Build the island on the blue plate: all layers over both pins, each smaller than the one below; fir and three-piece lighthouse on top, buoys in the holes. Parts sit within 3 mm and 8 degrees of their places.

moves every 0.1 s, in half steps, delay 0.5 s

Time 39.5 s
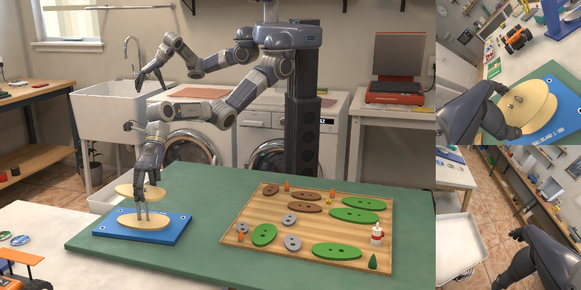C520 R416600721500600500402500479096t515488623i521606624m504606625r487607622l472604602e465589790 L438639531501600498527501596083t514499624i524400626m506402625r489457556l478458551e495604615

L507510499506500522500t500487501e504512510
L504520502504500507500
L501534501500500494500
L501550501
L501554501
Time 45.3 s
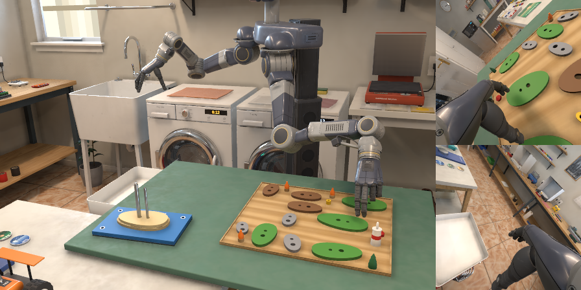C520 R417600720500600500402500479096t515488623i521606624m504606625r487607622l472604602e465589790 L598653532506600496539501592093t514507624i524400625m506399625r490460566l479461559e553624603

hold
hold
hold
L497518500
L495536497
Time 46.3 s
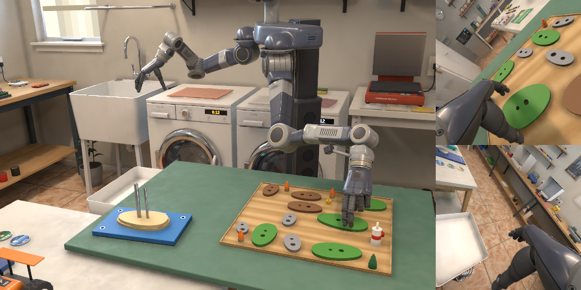C520 R417600720500600500402500479096t515488623i521606624m504606625r487607622l472604602e465589790 L589661524506600496546501589092t514507624i524400625m506399625r490460566l479461559e550624603

Lt501500500
Lt501495500i500505500m500505500
Li500506500m500506500
Lt501494500i500506500
L501504501t500493501i500507501m500506501
Lt500492501i500507501m500506501
Lt500492501
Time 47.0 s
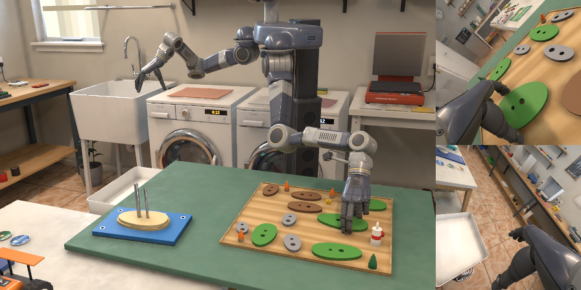C520 R416600721500600500402500479096t515488623i521606624m504606625r487607622l472604602e465589790 L588664524506600495546501589092t514507624i524400625m506399625r490460566l479461559e550625603

Lm500505500
Lt501493501i500505500m500505500
Li499500500m500505500
Li500501500m500501500
Lt501484502i499506501m500506500r500499498l500500499
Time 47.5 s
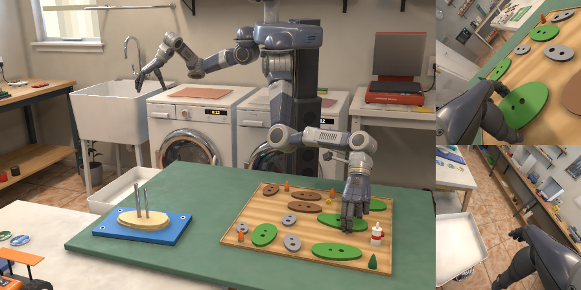C520 R416600721500600500402500479096t515488623i521606624m504606625r487607622l472604602e465589790 L588664524506600495546502589083t515505624i524406625m506406625r490460566l479461559e550625603

Lt501474501i499511501m500511499r500500497l500500497
L501502501t502471500i499513501m500512499l501500497
L500482500r500500497
L496458501m500512498r500500497l501499498
L474438501t501474499i499513500l500500498
L447436504500498500500r500500497l500500498
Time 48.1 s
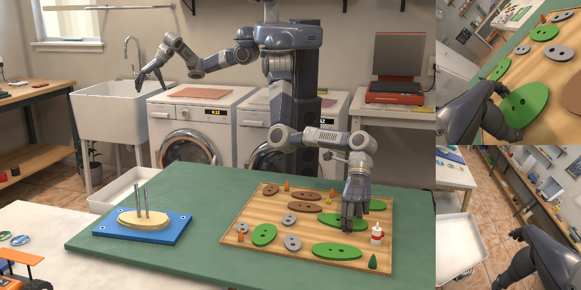C520 R416600721500600500402500479096t515488623i521606624m504606625r487607622l472604602e465589790 L588664524506600495546501589078t514502624i524408626m506410625r490460565l479461559e550625603

L416450505500496500500l500500498
L393466506501496501500
L385474506501496501500r500499498l500499498
L385474506501496501500
L386474505501496501500
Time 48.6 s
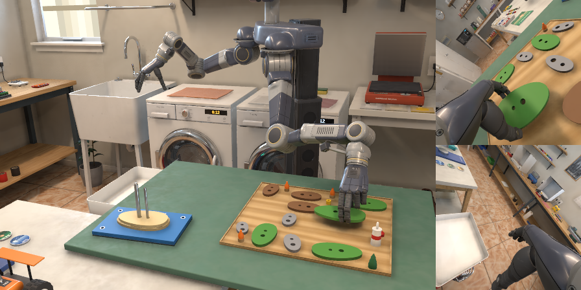C520 R417600720500600500402500479096t515488623i521606624m504606625r487607622l472604602e465589790 L584655524506600495545502589076t515500625i524408626m506410625r490460561l479461555e548624602

L386474505501496501500r500499498l500499499
L385474506500496500500e455500524
L385474506500496500500e455496521
L385472506500496503500t500474500r500498499l500499499e458494516
L385474506500496503500
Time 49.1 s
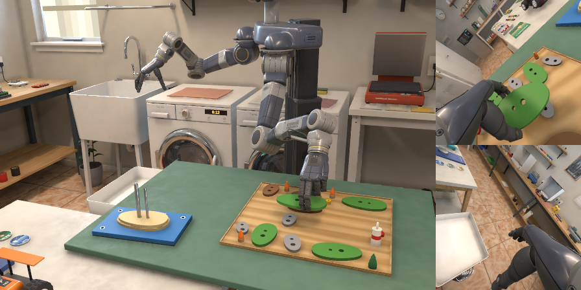C520 R416600720500600500402500479096t515488623i521606624m504606625r487607622l472604602e465589790 L554646526506600496542501591076t515500624i524408626m506410625r490459558l479460552e535628610

L385474506501496501500
L385474506501496501500
L386472505501496501500
L385474506500496500500
L385474506499496501500
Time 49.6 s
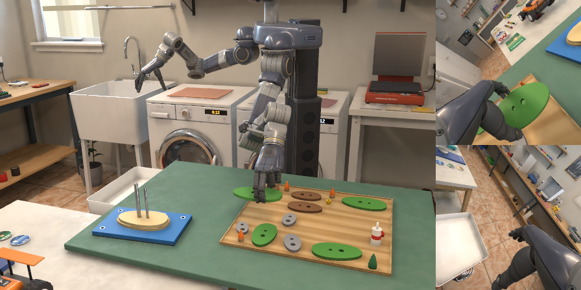C520 R416600721500600500402500479096t515488623i521606624m504606625r487607622l472604602e465589790 L522639527505600497538501593076t514500624i524409626m506410625r490458556l478458551e523628616

L385472506500496503500
L386472505500496503500
L385474506499496501500
L385474506500496500500
L388474506501496501500
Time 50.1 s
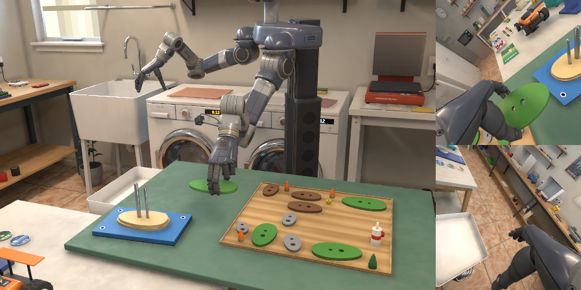C520 R416600721500600500402500479096t515488623i521606624m504606625r487607622l472604602e465589790 L489632528505600498534501594076t514500624i524409626m506410625r490457556l478458550e512623617

L396476507500496503500t502474500i500512500
L409484506
L439504503499498501500
L467520502
L489516502
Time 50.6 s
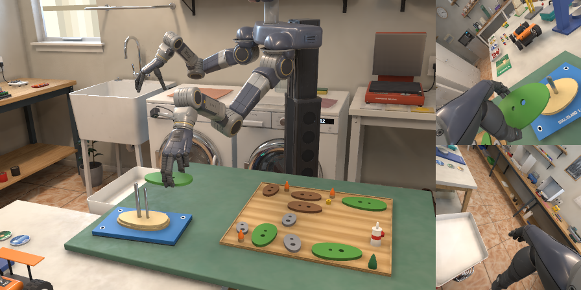C520 R416600721500600500402500479096t515488623i521606624m504606625r487607622l472604602e465589790 L457626529504600498530500595076t514500624i524409626m506410625r490457556l478458550e500611615

L500504503
L503500503
hold
hold
L503500500500498500500
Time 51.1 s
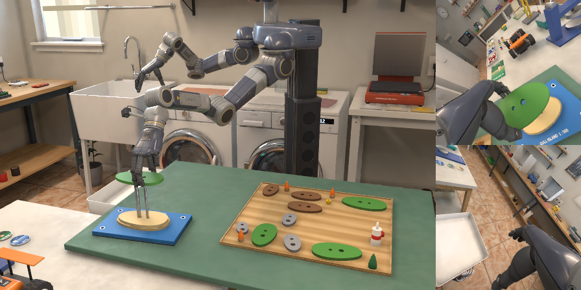C520 R416600721500600500402500479096t515488623i521606624m504606625r487607622l472604602e465589790 L438626530503600498528501596076t514500624i524409625m506410625r490457556l478458550e494599613

L504504499t503474500m499512499
L504508499
L504512502
L503512503
L501510501
L501506501
